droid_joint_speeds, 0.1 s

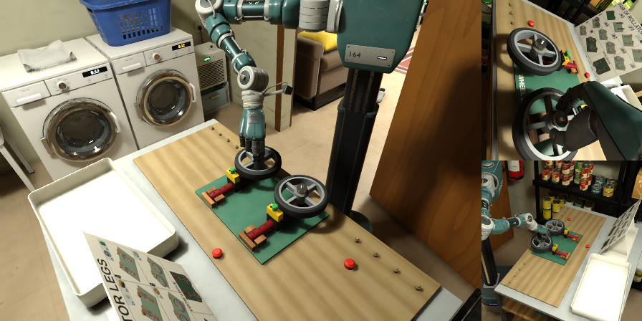R joints 91 83 -123 135 37 -40 49, 381 -213 107, -1 -1 -100, 90 43 -1, 32, tips 15 23 125, 24 71 125, 6 71 125, -10 41 65, -21 39 59. Torso joints 791. Base. Camera 1060 118 703, -67 -39 -64, -47 88 -5

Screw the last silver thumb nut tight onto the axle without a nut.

[0.16, 0.03, -0.07, -0.29, 1.53, 0.42, -2.25, 0.66, 0.000, 0.000, 0.000, 0.000, 0.000, 0.000, 0.000, 0.000, 0.000, 0.000, 0.000, 0.000, 0.000, 0.000, 0.000, 0.000, 0.000, 0.000, 0.00]
